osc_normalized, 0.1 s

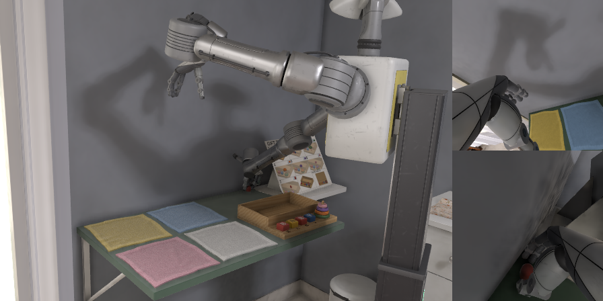R 702 -616 21, 32 -6 -95, -18 -98 0, 40, tips 14 23 134, 26 79 136, 7 79 135, -11 43 71. L 675 -17 528, 0 0 -100, -100 0 0, 104, tips 9 10 133, 25 -112 135, 6 -113 135, -11 -113 131. Base. Camera -195 1266 669, 47 -86 -22, -87 -49 4

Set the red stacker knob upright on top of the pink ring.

[-0.002, -0.002, -0.005, 0.000, 0.000, 0.000, 0.23, 0.000, 0.000, 0.000, 0.000, 0.000, 0.000, 0.000, 0.000, 0.000, 0.000, 0.000, 0.000, 0.000, 0.000, 0.000, 0.000, 0.000, 0.000, -1.00, 0.000, 0.000, 0.000, 0.000, 0.000, 0.000, 0.000, 0.000, 0.000, 0.000, 0.000, 0.000, 0.000, 0.000, 0.000]
